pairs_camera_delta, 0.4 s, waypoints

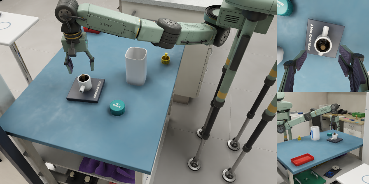R -230 -101 937, 1 68 73, -100 5 -3, 74. Base. Camera 748, 0 -69 -73

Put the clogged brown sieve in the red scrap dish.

position x=+0 y=+13 z=+15 rotation rx=-0.1 ry=-0.2 rz=+0.3 grip=-40 | base forward=+0 left=+0 turn_left=+0.0
